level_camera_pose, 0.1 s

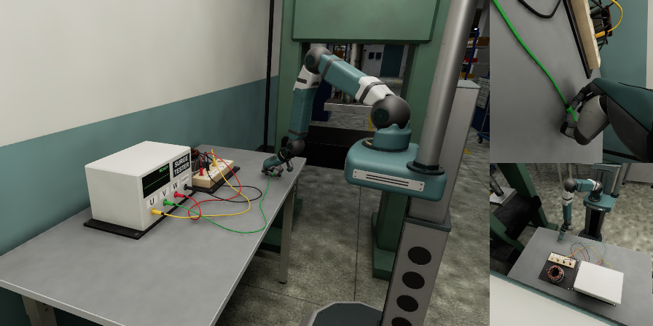R 147 572 1407, 16 88 44, -94 0 34, 3, tips 18 33 107, 19 58 108, 7 44 74. Base. Camera 572, 1 34 94, 100 -2 0
R537643602516588544406500534003t500500500i500500500m500500500 B500500500

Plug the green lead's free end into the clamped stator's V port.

R537643602516588544406500534000t501507496i501494496m500500497
